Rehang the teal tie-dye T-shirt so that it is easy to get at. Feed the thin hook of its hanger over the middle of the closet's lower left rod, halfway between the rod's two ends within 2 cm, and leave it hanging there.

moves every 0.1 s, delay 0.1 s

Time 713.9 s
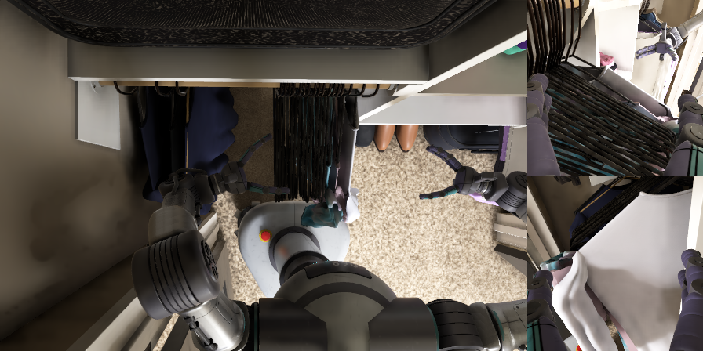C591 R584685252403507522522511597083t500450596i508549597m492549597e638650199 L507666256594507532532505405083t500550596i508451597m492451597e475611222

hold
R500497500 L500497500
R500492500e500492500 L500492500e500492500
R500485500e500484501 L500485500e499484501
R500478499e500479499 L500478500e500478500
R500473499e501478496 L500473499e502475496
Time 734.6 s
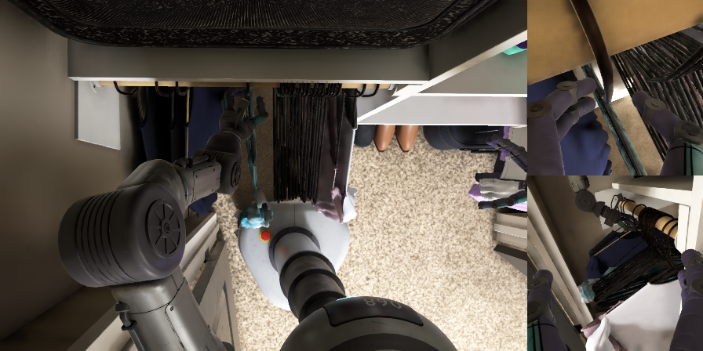C591 R584636252403507522522511597083t500450596i508549597m492549597e638601200 L496663285528559576590511458024t500518596i508482596m492482596e469586238

L498498487
L499497484
L499494481
L499491478498500500500
L499486475497500500500e500481490
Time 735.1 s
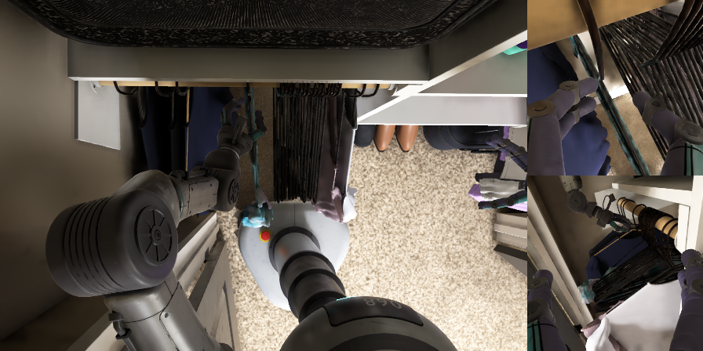C591 R584636252403507522522511597083t500450596i508549597m492549597e638601200 L495661276528559575590511458024t500518596i508483597m492482596e467582235

L499481472495500500500
L500484477495500500500
L500492488
hold
hold
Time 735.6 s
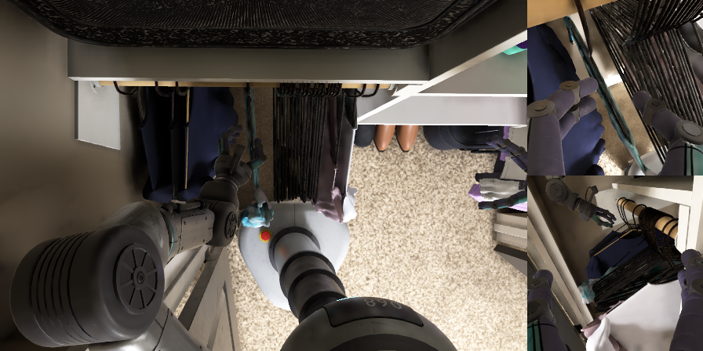C591 R584636252403507522522511597083t500450596i508549597m492549597e638601200 L495655266528564572590508457024t500518596i508483597m492482596e466574230

hold
hold
hold
hold
hold
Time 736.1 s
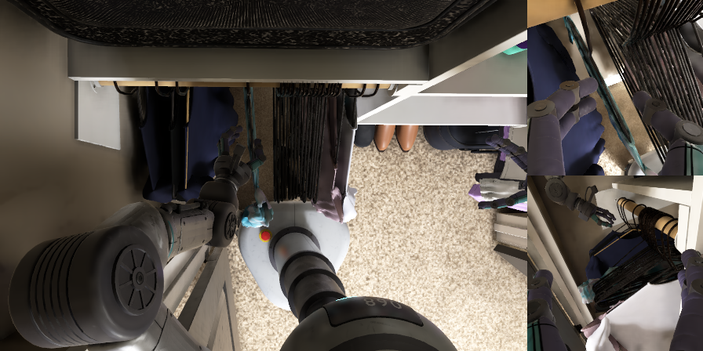C591 R584636252403507522522511597083t500450596i508549597m492549597e638601200 L495655266528564572590508457024t500518596i508483597m492482596e466574230

hold
hold
hold
hold
hold
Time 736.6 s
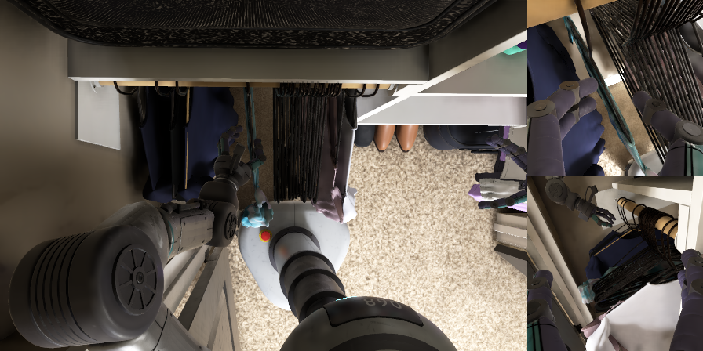C591 R584636252403507522522511597083t500450596i508549597m492549597e638601200 L495655266528564571590508457024t500518596i508483597m492482596e466574230

done
